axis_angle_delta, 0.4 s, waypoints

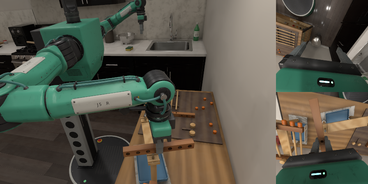R 489 -575 1094, 0 -1 -100, -17 99 -1, 19. L 382 502 1240, 0 0 -100, 0 100 0, 110. Base. Camera 485 -936 1504, -11 86 -51, 99 8 -8

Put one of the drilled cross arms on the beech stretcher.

right position: -1.5 0.9 -0.8; rotation: 0.53 0.85 0.01 2.9; gripper: 0.0
left position: 0.0 0.1 0.0; rotation: -0.21 -0.98 0.01 0.1
base: 0.0 0.1 0.0
